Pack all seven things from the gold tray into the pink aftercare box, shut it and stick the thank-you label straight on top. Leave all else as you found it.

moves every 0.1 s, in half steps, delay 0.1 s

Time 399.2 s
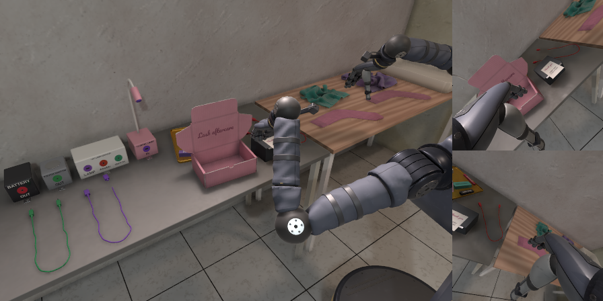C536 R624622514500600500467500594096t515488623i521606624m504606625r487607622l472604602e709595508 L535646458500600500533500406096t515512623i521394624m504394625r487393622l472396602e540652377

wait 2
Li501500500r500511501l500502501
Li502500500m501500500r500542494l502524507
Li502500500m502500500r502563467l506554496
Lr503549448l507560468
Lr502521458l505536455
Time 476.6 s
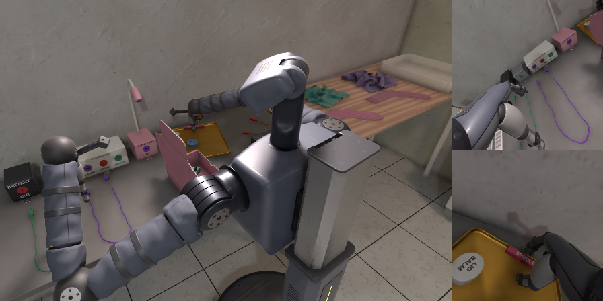C536 R455691568497598517484482597046t515516624i523578626m506578625r490540567l479539559e534623510 L390646411500600500558500419096t515512623i523394624m506394625r490460566l479461560e417652334

hold
hold
Rt500499500
Rt500504500i501496500m500496500
R501508496t500511500i501488500m500488500
R502508494t500504500i500498500m500498500r500500499
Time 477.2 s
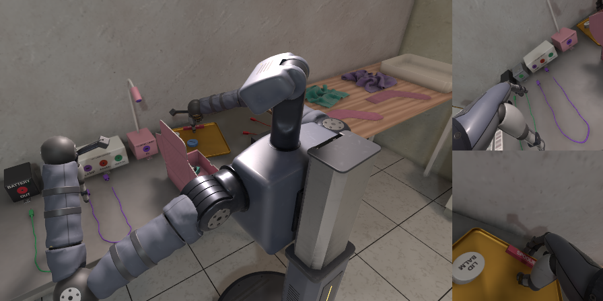C536 R455691568497598517484482597036t515521624i524573626m506573625r490540567l479539559e535623510 L390646411500600500558500419096t515512623i523394624m506394625r490460566l479461560e417652334

R503506493t501510498i499495499m500496499r500500497l500501498e507508505
R503506493t501516496i499492498m500493498l500500497e510514506
R501506492t501516496i499490498m500491498r500500497l501500497e505510504
R501502492r500500497l501500498e504500501
R501498496t500507499i500495499m500495499r500500497l501500498e500494500
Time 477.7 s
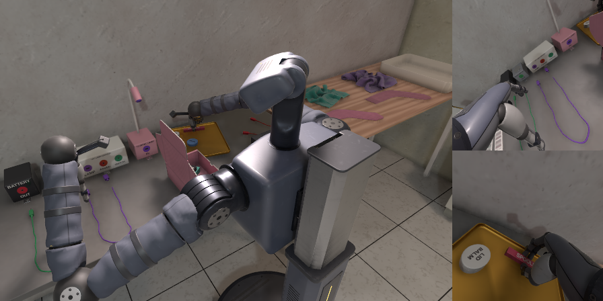C536 R456692566497598517484482597013t516536621i523564624m506565624r491540562l479539556e536625511 L390646411500600500558500419096t515512623i523394624m506394625r490460566l479461560e417652335

R500496504r500500497l500500498e496496499
R498496506490500498500t500507498i500494499m500495499r500500497l500500498e497504497
R499500504482500497500t500506498i499496499l500500498
R500500504478500496500t500503500i500498500m500498500r499501497l500501498
R501500503478500496500t500501500i500499500m500499500
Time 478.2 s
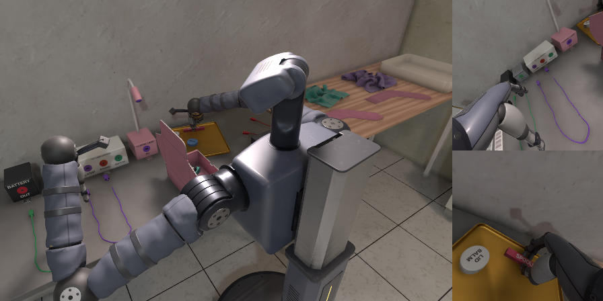C536 R456691566499600507484493598013t516535623i523563624m507564624r490540558l479540553e534626510 L390646411500600500558500419096t515512623i523394624m506394625r490460566l479461560e417652334

R499502502486500499500t500499500i500500501m500500501r499502499
Rt500499500m500501500r500502501l500501501
R500502500m499500500r500501502l500500502
Rt500499501m500499500r500500503l500499503
Ri500499499r500499503
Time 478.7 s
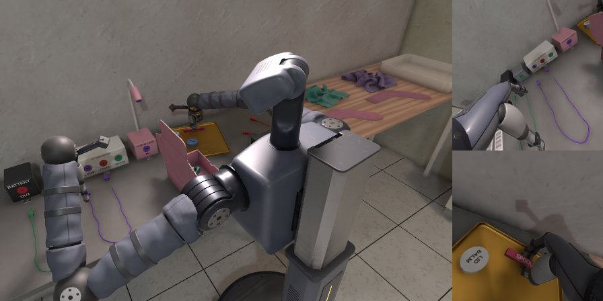C536 R456692566500600500484500599015t516533623i523563625m506564625r490542559l478540554e533627510 L390646411500600500558500419096t515512623i523394624m506394625r490460566l479461560e417652334

Rt500505499i500497499m500497499
Rt500510497i500495498m500495498r500500499l501501499
Rr500501497l501501498
Ri499495499
R500498500r500501497l500501498
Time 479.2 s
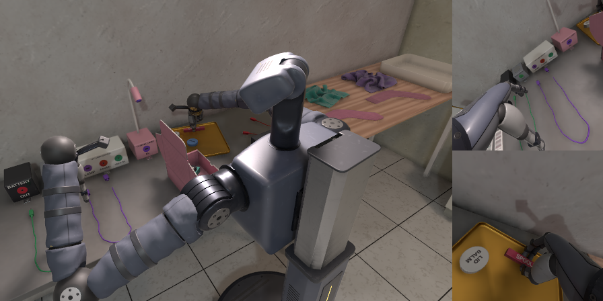C536 R456692566500600500484500599012t515535623i524562625m507562624r490542559l479541553e533627510 L390646411500600500558500419096t515512623i523394624m506394625r490460566l479461560e417652335

R500496500t501507498
R501484498t501508498m499495499l500501498
R503474493500498500500
R505460470500492500500
R509452443500484500500e544450524
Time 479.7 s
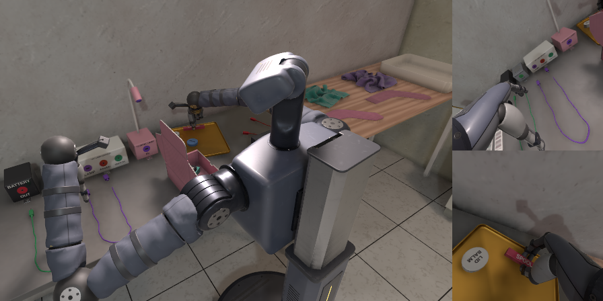C536 R456687564500600501481499598012t515534624i523561625m506562625r490542557l478542551e536623511 L390646411500600500558500419096t515512623i523394624m506394625r490460566l479461560e417652334

R512454419500478500500e553444523
R514462403498474499500e553450518
R515468394498472499500
R515470394498472499500
R515472394498472499500
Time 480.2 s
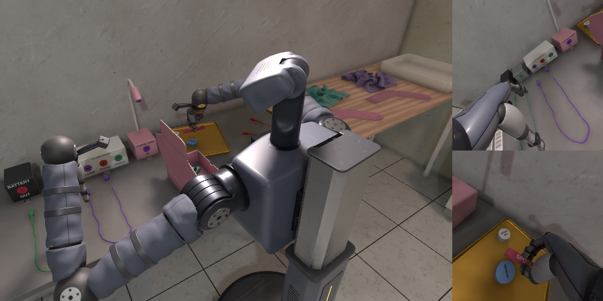C536 R460676538500600501459499591012t515534624i523561625m506562625r490542557l478542551e550611516 L390646411500600500558500419096t515512623i523394624m506394625r490460566l479461560e417652335

R515472394500472500500e527470502
R516476392500472500500e516470498
R515480390499474497500e512472496
R515482390499476497500e504478495
R517486391498476499500e500484496
